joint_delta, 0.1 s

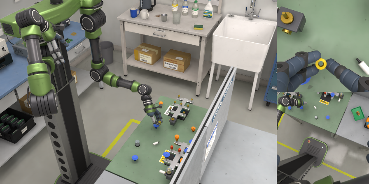R joints 47 81 143 -27 95 -6, 234 -232 1605, 32 22 -92, 47 -88 -5, 126, tips 0 -75 146, 12 74 147, -12 74 147. L joints 0 -7 97 38 -59 82, 539 176 945, 47 12 -88, 23 -97 -1, 7, tips 0 12 145, 12 -11 147, -12 -13 146. Torso joints 812. Base. Camera 1125 -1133 2285, -39 70 -61, 88 47 -3

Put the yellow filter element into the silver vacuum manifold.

L508518516426527631493t500492497i500507497m500506498 B500500500
